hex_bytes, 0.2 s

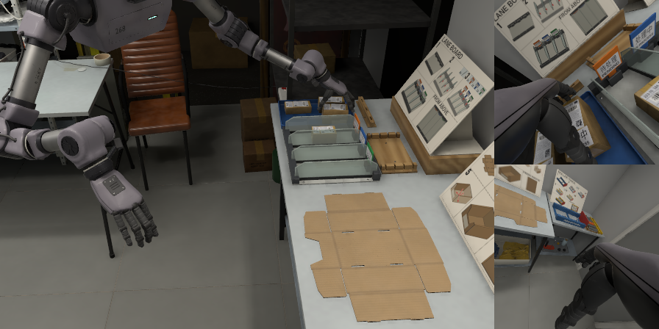R -278 746 800, 0 100 0, 79 0 -62, 96, tips 15 -12 123, 26 105 124, 5 106 125, -16 106 122, -40 102 103. L 330 956 1672, 0 100 0, -100 0 6, 96, tips 12 17 121, 27 -114 121, 5 -112 125, -17 -111 120, -40 -104 102. Base. Camera 1016, -1 59 81, 100 2 0

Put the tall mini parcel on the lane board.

8008008008008008000008008008008008008008008008008008008008008008008008008008008008001D48007E680080080D80080081A80080081A80080080D80D800800800
